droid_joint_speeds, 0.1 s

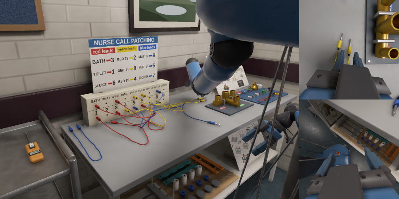R joints -24 -17 128 40 -94 -62, 285 34 762, -6 68 -73, 100 9 0, 94. L joints 7 51 52 21 -91 -58, 752 214 837, 24 -33 -91, -81 -59 0, 30. Torso joints 537. Base. Camera -560 358 1269, 93 14 -35, 15 -99 0

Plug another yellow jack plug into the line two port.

[0.00, 0.00, 0.00, 0.00, 0.00, 0.00, 0.00, -0.02, -0.03, -0.04, -0.02, 0.10, 0.08, 0.69, 0.000, 0.000, 0.000, 0.00]
